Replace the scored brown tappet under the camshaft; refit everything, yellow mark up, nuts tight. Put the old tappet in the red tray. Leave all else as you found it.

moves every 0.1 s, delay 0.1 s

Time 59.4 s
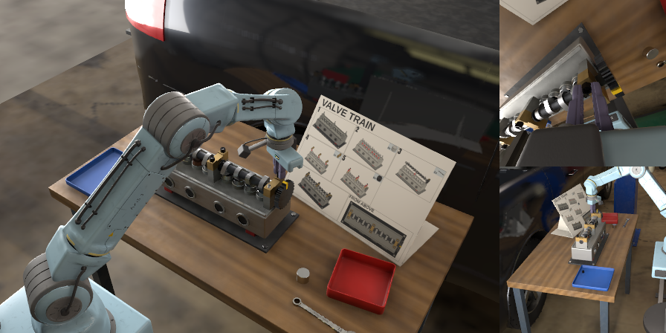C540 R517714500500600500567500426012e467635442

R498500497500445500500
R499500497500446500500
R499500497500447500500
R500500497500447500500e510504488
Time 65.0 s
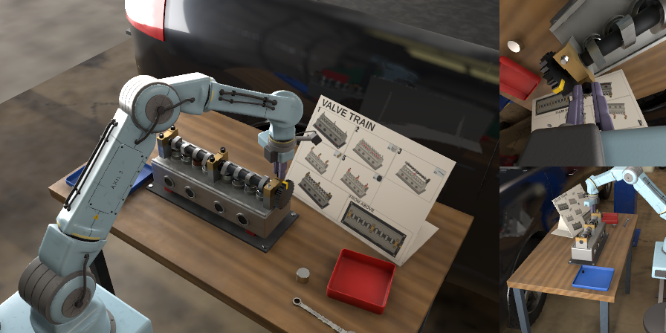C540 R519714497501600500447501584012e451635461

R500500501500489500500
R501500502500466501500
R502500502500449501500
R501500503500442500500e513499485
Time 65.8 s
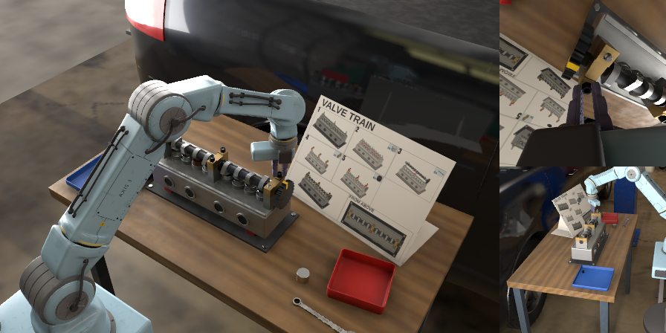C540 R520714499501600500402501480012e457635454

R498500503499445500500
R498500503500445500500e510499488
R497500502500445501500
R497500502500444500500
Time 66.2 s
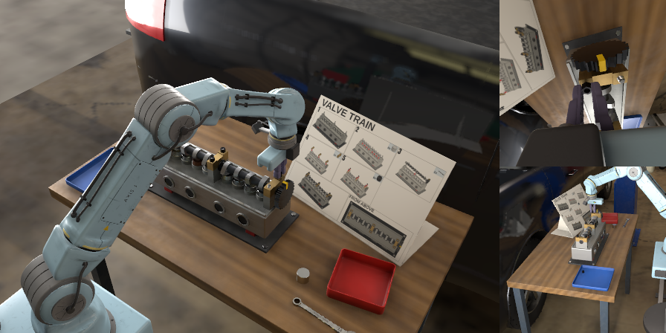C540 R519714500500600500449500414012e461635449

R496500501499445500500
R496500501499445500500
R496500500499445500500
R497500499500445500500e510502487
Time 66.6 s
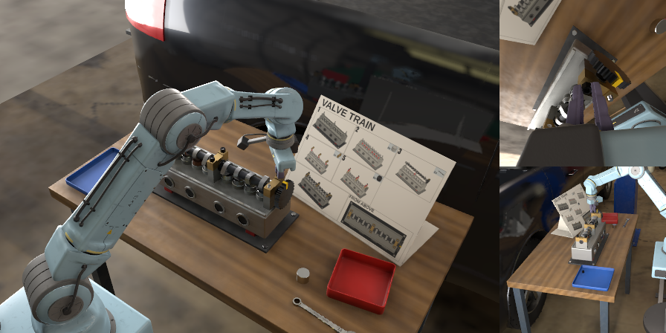C540 R518714500501600500539500408012e465635444

R497500499500445501500
R497500498499445501500
R498500498499445500500
R498500498500446500500
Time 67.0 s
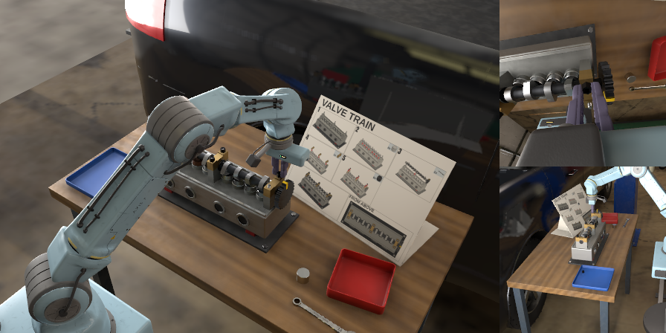C540 R517714499500600500590500457012e468636440

R499500497500447500500
R500500497500448501500e510504488
R500500497500447501500
R501500498500447500500
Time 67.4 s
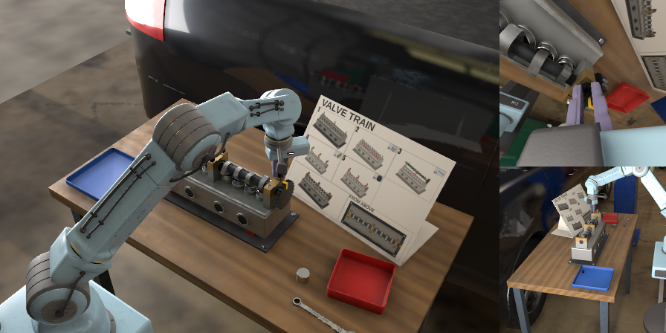C540 R517714498500600500594500535012e471637435

R501500498499448500500
R501500499499454500500
R501500499500474501500
R500500500500492501500
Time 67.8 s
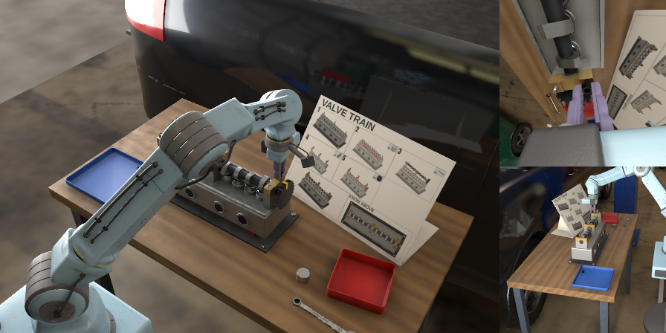C540 R518714497501600500548500588012e474639432

hold
hold
R500500500500500500510
R500500500500500500509
hold
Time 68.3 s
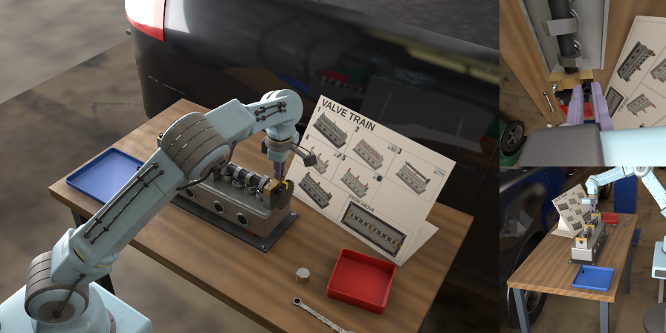C540 R517714497500600500546500589017e475639431

hold
R500500500500502500500
R498500499500507500500e500500497
R497500498500516500500
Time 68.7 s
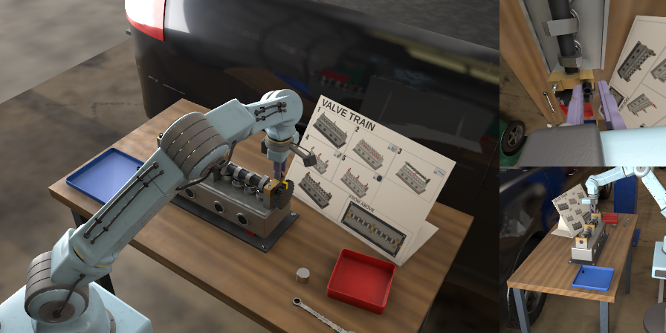C540 R517714497500600500547500588021e475639432

R497500499500532500500
R497500503500545500500
R497500504501551500500
R497500504501553499500
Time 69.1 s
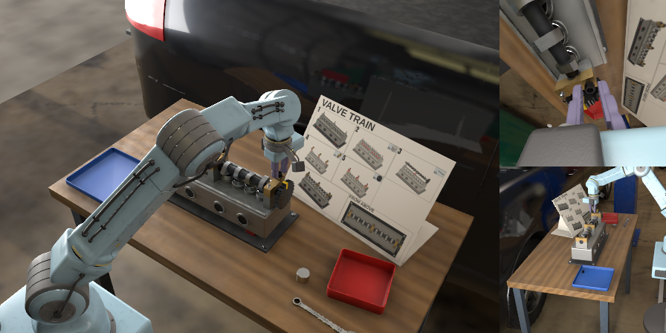C540 R516714497500600500580500560021e473637433

R498500504500552499500
R500500505500552500500e494499511
R502500505500553500500e496500510
R502500504500552500500
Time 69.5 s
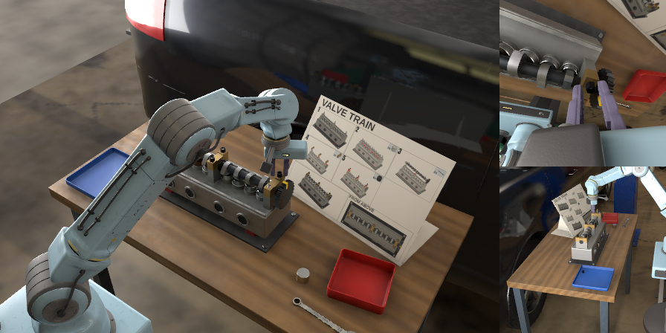C540 R516714499500600500599500484021e469636437

R502500505500553500500
R504500504501555500500
R504500502501555500500
R505500502500555500500
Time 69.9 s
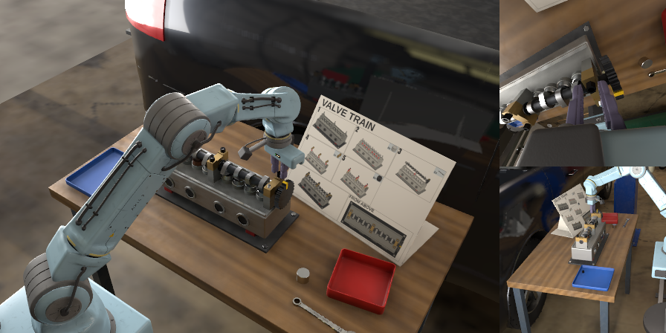C540 R517714501500600500557500418021e466635443

R505500501500555500500
R505500500500555500500
R505499498500556500500e495501508
R504500498500556500500
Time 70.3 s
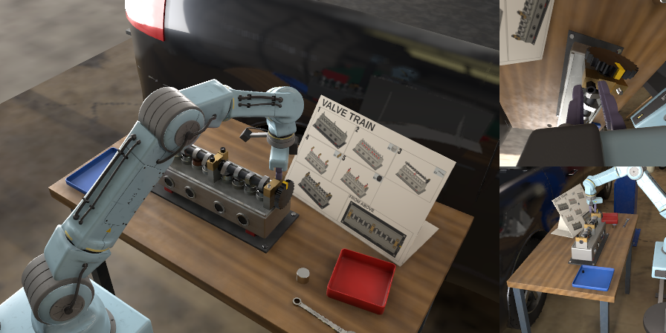C540 R519714501500600500477500403021e463636448

R504501497500555500500
R503500497501555500500
R502500495501556500500
R501500495500556500500
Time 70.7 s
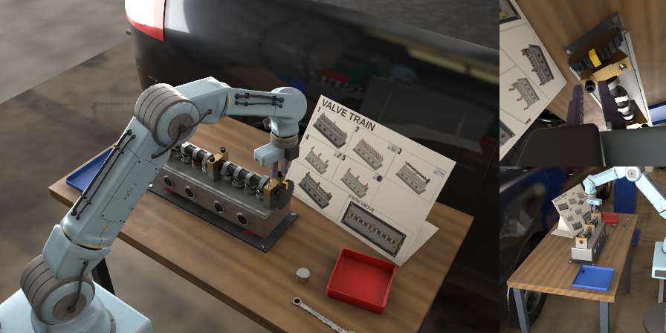C540 R521714500500600500412500452021e460636452

R500500495500555500500
R499500495500556500500
R498500495500555499500e490498507
R497500497500554499500
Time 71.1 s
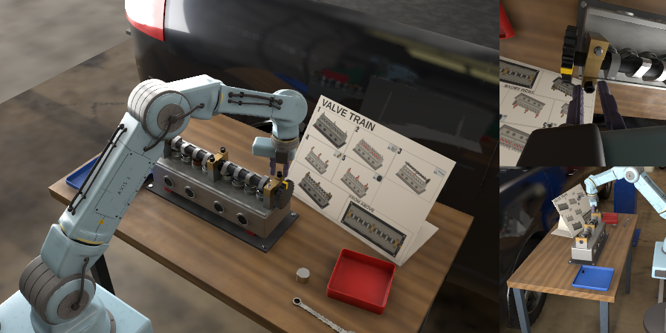C540 R521714498500600500406500534021e455636457

R497500498501542500500
R497500501501526500500
R498500501500512500500
R499500501
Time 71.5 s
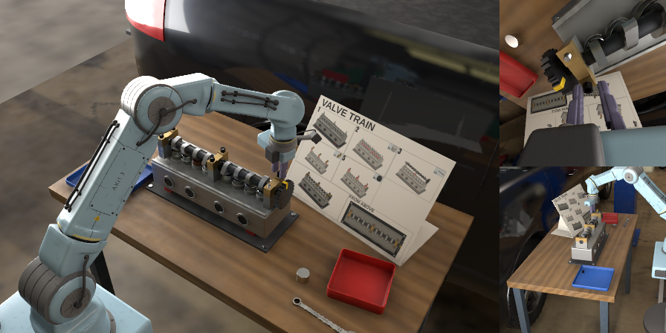C540 R519714497500600500444500583021e452635460

R499500501500500500500
hold
R500500501500500500479
hold
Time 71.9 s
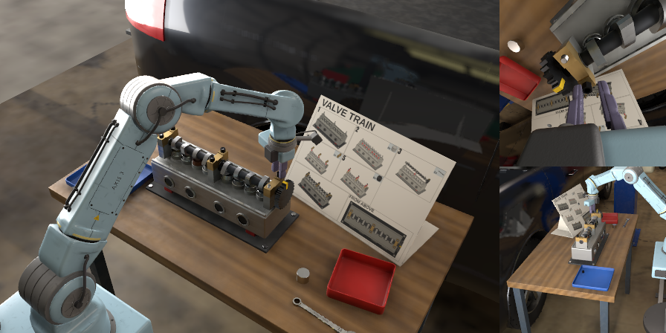C540 R519714497500600500447500585020e452635460

hold
hold
hold
hold
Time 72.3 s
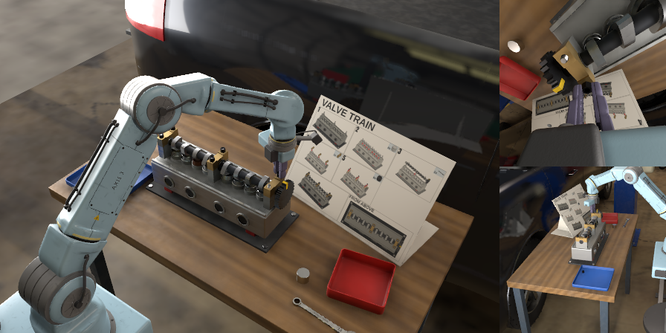C540 R519714497500600500447500585012e452635460

R500500500500499500500
R500500501500482500500
R501500502500459500500
R501500502500446500500
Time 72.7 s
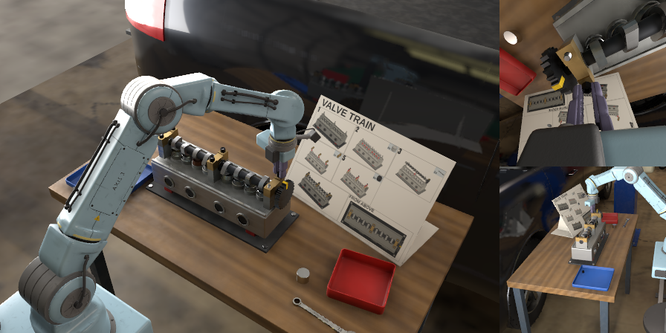C540 R519714498500600500431500572012e452635460

R501500503499443500500
R500500503499442500500
R500500503499442500500
R499500503499443501500e512501487
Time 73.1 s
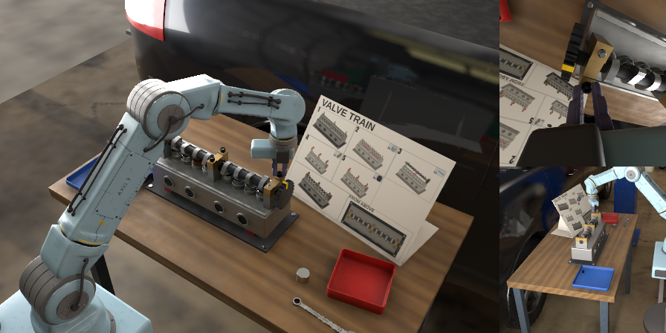C540 R520714499501600500401501484012e457635454

R499500503499444501500
R498500503500445500500
R498500502500445500500
R498500502499445500500
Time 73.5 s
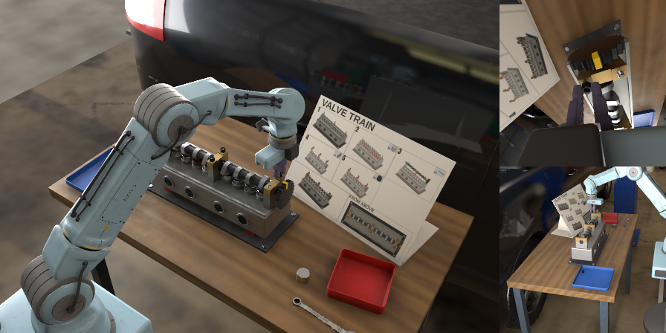C540 R519714500500600500446500416012e461635449

R497500502499445500500
R497500501500445500500
R497500500500446500500e510501488
R498500500499445500500
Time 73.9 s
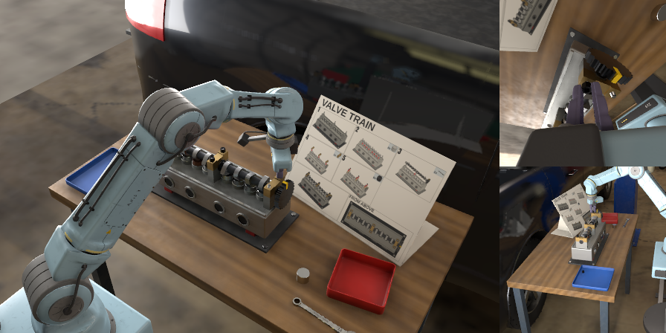C540 R518714500500600500515500401012e463635446

R498500500499445500500
R498500499500446500500
R498500499500446500500
R499500499500447500500
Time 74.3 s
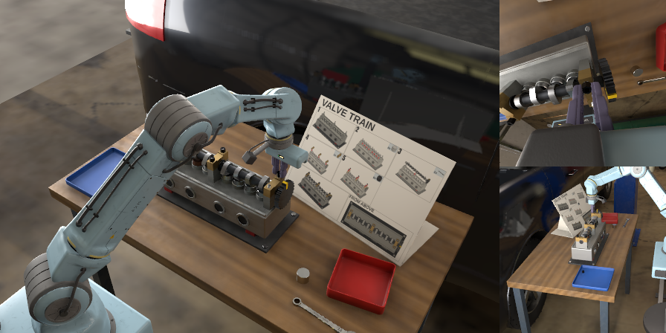C540 R517713499500600500588500452012e468636440

R499500498500447500500e510503488
R500500498500447500500
R500500498500447501500
R501500499499447500500
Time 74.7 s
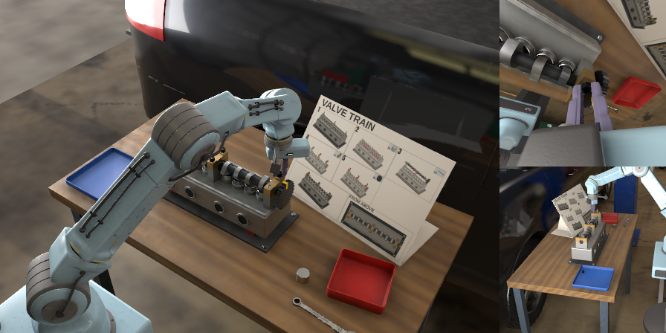C540 R517713498500600500598500520012e471636436

R501500499500448500500
R501500499500448501500
R501500500500458501500e509506492
R500500500500478500500
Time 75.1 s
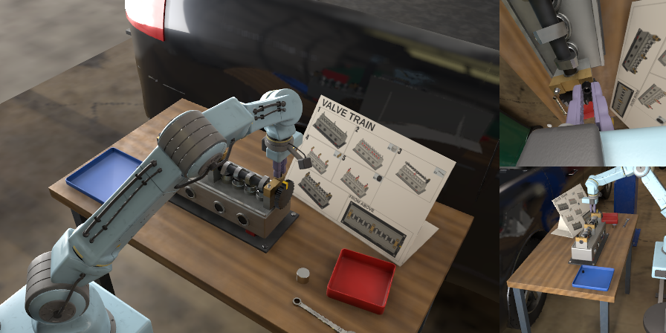C540 R518713497501600500551500586012e475639431

hold
hold
R499500501500501501510
R499500501500501501509
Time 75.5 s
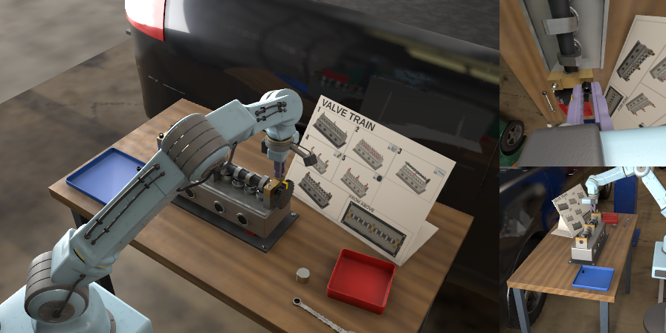C540 R518713497500600500546500589013e475639431

hold
R500500501
hold
R499500500500506500500
R498500498500513500500
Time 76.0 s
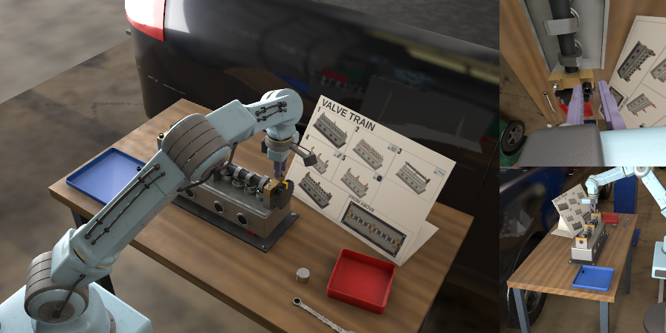C540 R517713497500600500546500589021e475639431

R497500498501528500500
R497500500501542499500
R497500504500550500500
R498500505500553500500
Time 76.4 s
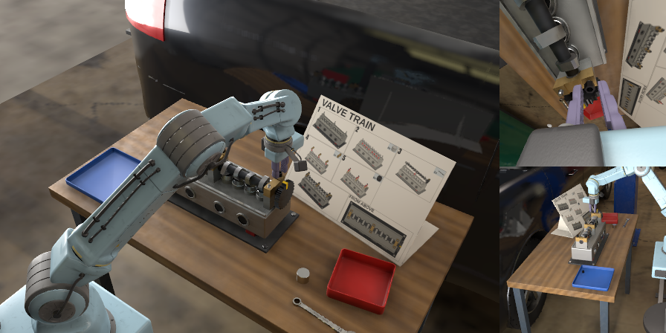C540 R516713497500600500577500564021e473637432

R499500505500553500500e493498509
R499500504500552500500
R501501504500552500500
R501500505500552499500
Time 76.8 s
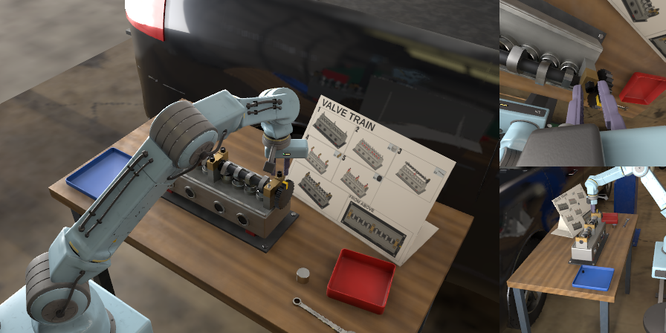C540 R516713499500600500598500480021e469636438

R502499505500553499500
R504500504500554500500
R504500502501555500500
R505500502501556500500e495501509
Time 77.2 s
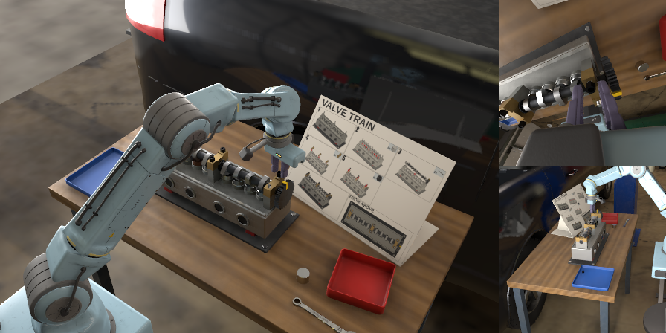C540 R517713501500600500562500422021e466635443

R505499501500555500500e496502509
R505501500500555500500e495501511
R504500500500555500500e494500511
R504500498500555500500e494500510
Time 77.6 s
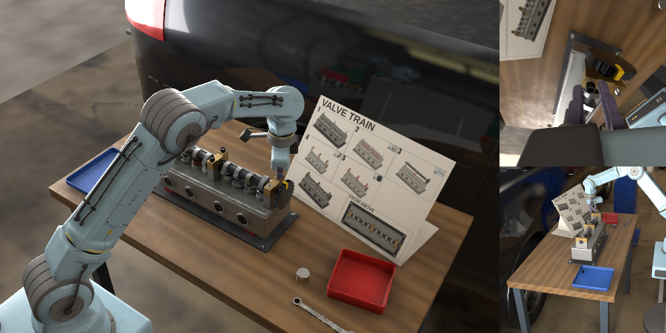C540 R519713501500600500483500402021e463636447

R504501497500555500500e493501509
R503500496501556500500
R503499496501555500500
R502500495500555500500
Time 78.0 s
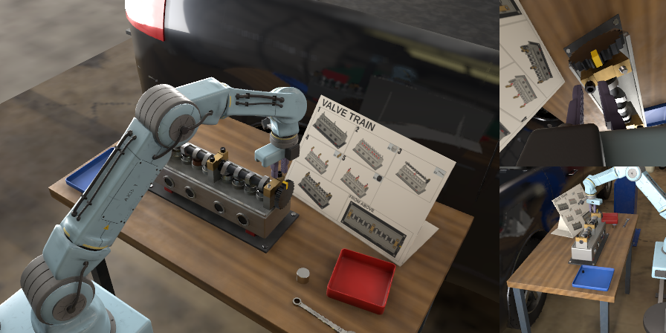C540 R520713500500600500415500447021e460636451

R500501495500556500500
R499500495500556500500
R499499495500554499500
R498500496500555499500
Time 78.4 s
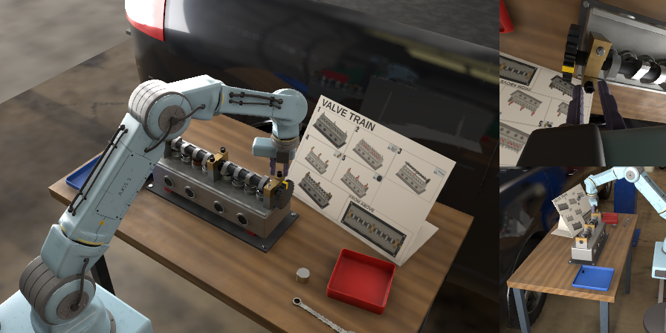C540 R521713498500600500407500538021e455635457

R497500498501547500500e491499507
R496500500501531500500
R497500501500516500500
hold
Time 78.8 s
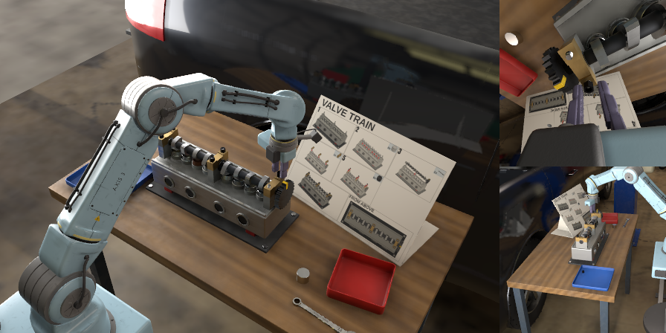C540 R520713497500600500442500582021e452635460

hold
R500500501500499500479
hold
hold
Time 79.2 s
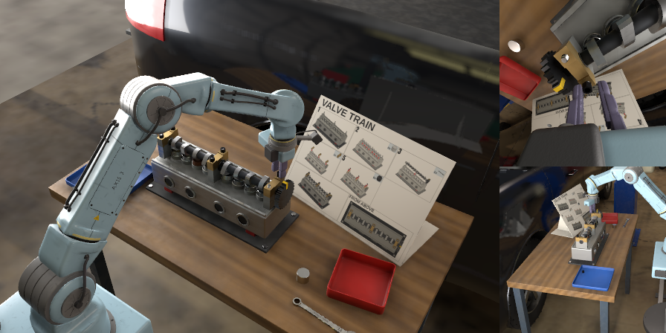C540 R519713497500600500446500584016e452635460

hold
hold
hold
R500500500500498500500
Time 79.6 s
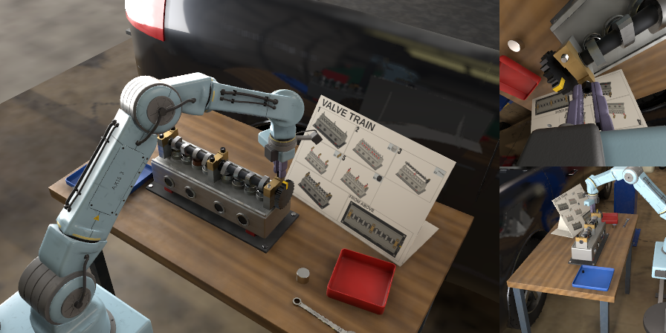C540 R519713497500600500446500584012e452635460

R501500501500479500500
R501500502500457500500
R502500502500447500500
R501500503500446500500
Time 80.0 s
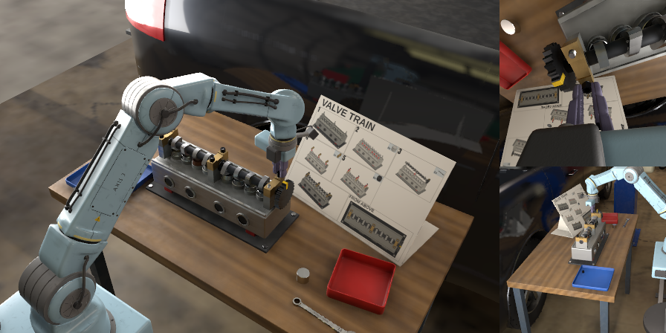C540 R520713498500600500422500563012e453635458

R501500503499445500500e512500487
R500500503499445500500
R500500503500445500500
R499500503500445500500
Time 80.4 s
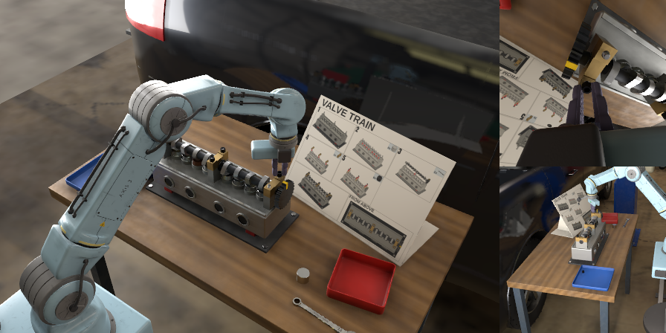C540 R520713499500600500403500474012e459635452

R499500503499445500500
R498500502499444500500
R498500502499445500500
R498500501499445500500
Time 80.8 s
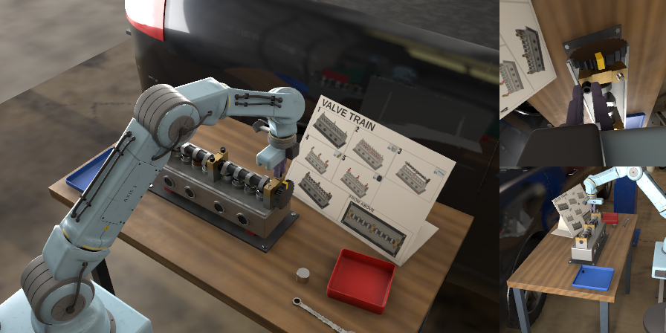C540 R519713500500600500455500411012e462635448

R498500501500445500500e510501488
R498500500500444500500
R498500500499445500500
R498500500499444500500
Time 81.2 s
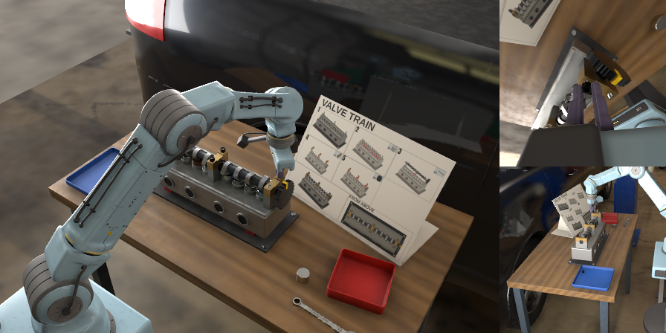C540 R518713500500600500535500406012e466635443

R498500499500445500500
R499500499500446500500
R499500498500447500500e510503488
R500500498500447500500
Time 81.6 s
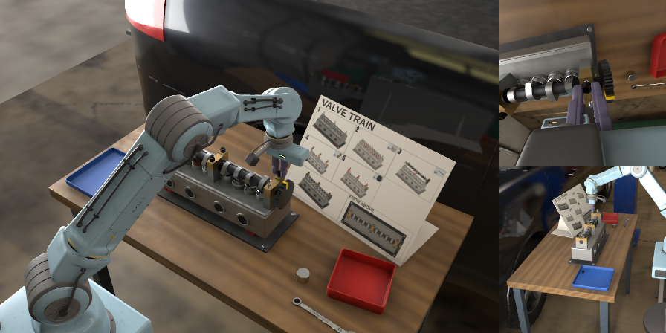C540 R517713499500600500592500462012e469636438

R500500498500447500500
R501500498500448500500
R501500498500447500500
R501500499500447500500
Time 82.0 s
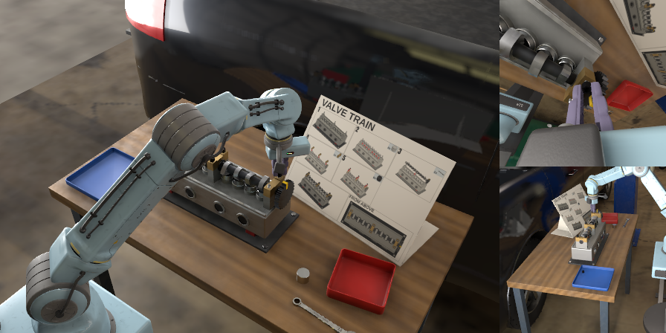C540 R517713498500600500595500530012e471637435

R502500499499447500500e511507490
R502500499499448501500e514510488
R502499500500458501500
R501495500501478500500
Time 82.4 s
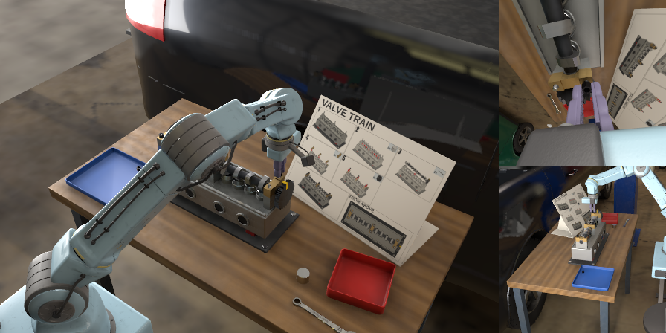C540 R518713497500600499538500593012e477640430

R500493500500493500500
hold
hold
R500500500
